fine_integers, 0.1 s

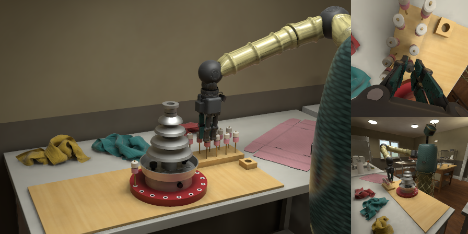R 666 -318 126, -1 0 -100, -87 49 1, 19. Base. Camera -53 1019 715, 51 -79 -33, -84 -55 3
66568,-31825,12626,15871,-27023,-40,1858,0,0,0

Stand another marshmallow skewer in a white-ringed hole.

66561,-31488,15546,15756,-27100,-63,1486,3,0,1
